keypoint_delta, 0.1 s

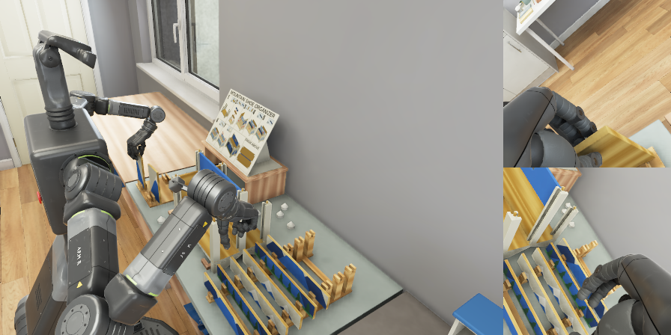R -24 557 649, 0 100 1, 47 -1 88, 36, tips 15 22 124, 24 72 126, 6 72 125, -10 40 66, -21 39 59. L -498 766 1438, 0 100 -1, 85 0 53, 3, tips 15 -36 124, 24 -54 125, 5 -54 125, -10 -40 62, -19 -35 58. Base. Camera 1719, 2 49 87, 100 -4 0

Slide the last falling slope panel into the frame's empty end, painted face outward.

R500500500498500496502500504t500500500i500500500m500500500r500500500l500500500 L500469499496499498503499503t502478491i497511495m500511494r500500500l501499500 B500500500
